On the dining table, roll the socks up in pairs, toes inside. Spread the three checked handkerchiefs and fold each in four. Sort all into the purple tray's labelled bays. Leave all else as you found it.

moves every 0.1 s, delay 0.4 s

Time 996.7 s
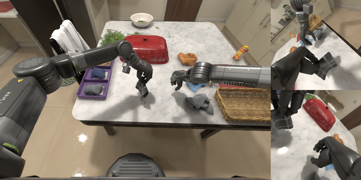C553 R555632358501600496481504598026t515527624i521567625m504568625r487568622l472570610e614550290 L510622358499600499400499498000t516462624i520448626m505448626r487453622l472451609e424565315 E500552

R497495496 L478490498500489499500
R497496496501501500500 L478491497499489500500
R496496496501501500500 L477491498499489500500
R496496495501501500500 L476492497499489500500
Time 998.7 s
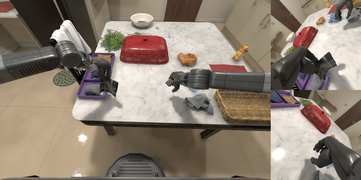C553 R548626351499600506487494599026t515527624i521567625m504568625r487568622l472570610e617551288 L458611355503600498441500419000t516462624i520448626m505448626r487453622l472451609e379552290 E500552

R497497496 L473499496500486500500
R497498496501501501500 L473498496500487500500
R497497495502501501500 L474498497500487500500
R497497495 L474499496499486501500
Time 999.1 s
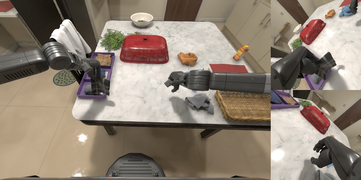C553 R547625350499600507488493599026t515527624i521567625m504568625r487568622l472570610e617551288 L448610354503600498455499411000t516462624i520448626m505448626r487453622l472451609e375551285 E500552

R498497496501501500500 L474499496499486501500
R498498497 L475499496500487501500
R498498498501500500500 L485499497500492500500
hold
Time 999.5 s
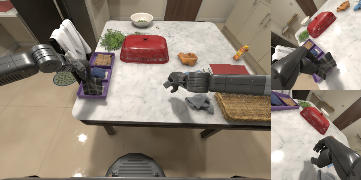C553 R546624349499600509490490599026t515527624i521567625m504568625r487568622l472570610e617552287 L437610353504600498473499404000t516462624i520448626m505448626r487453622l472451609e371551278 E500552

hold
L501499500
hold
hold
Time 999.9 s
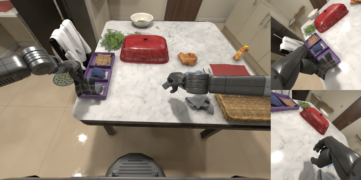C553 R545624348499599511490489599026t515527624i521567625m504568625r487568622l472570610e617552288 L429610352504600498488499401000t516462624i520448626m505448626r487453622l472451609e368551273 E500552

R501499499
L501498499
R502499499
hold
